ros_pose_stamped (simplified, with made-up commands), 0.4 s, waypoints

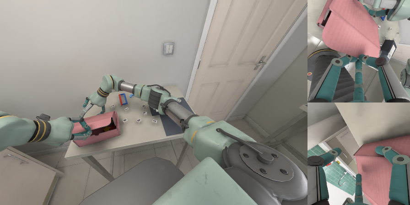R 655 64 961, 11 71 -70, -94 -15 -30, 96, tips 0 -56 147, 51 24 147, -48 28 147. L 461 70 1024, 32 -49 -81, 69 -47 55, 3, tips 0 8 145, 7 -8 146, -9 -5 147. Base. Camera 97 -43 1411, 63 -40 -66, -53 -85 0
right_pose: {position: {x: 0.6545, y: 0.0645, z: 0.9608}, orientation: {x: -0.736, y: 0.554, z: 0.183, w: 0.343}}
right_gripper: {position: 0.0960}
right_thumb: {thumb_x: 0.0000, thumb_y: -0.0561, thumb_z: 0.1471}
right_index: {index_x: 0.0506, index_y: 0.0242, index_z: 0.1466}
right_middle: {middle_x: -0.0482, middle_y: 0.0278, middle_z: 0.1468}
left_pose: {position: {x: 0.4609, y: 0.0704, z: 1.0237}, orientation: {x: 0.856, y: 0.415, z: 0.038, w: 0.304}}
left_gripper: {position: 0.0032}
left_thumb: {thumb_x: 0.0000, thumb_y: 0.0081, thumb_z: 0.1452}
left_index: {index_x: 0.0066, index_y: -0.0083, index_z: 0.1464}
left_middle: {middle_x: -0.0088, middle_y: -0.0051, middle_z: 0.1467}
base: {forward: 0.0000, left: 0.0000, turn_left: 0.000}

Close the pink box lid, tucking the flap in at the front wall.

right_pose: {position: {x: 0.6530, y: 0.0660, z: 0.9601}, orientation: {x: -0.732, y: 0.559, z: 0.186, w: 0.342}}
right_gripper: {position: 0.0961}
right_thumb: {thumb_x: 0.0000, thumb_y: -0.0563, thumb_z: 0.1471}
right_index: {index_x: 0.0461, index_y: 0.0329, index_z: 0.1466}
right_middle: {middle_x: -0.0486, middle_y: 0.0276, middle_z: 0.1466}
left_pose: {position: {x: 0.4644, y: 0.0691, z: 1.0209}, orientation: {x: 0.857, y: 0.414, z: 0.040, w: 0.304}}
left_gripper: {position: 0.0066}
left_thumb: {thumb_x: 0.0000, thumb_y: 0.0101, thumb_z: 0.1473}
left_index: {index_x: 0.0137, index_y: 0.0021, index_z: 0.1473}
left_middle: {middle_x: -0.0086, middle_y: -0.0051, middle_z: 0.1465}
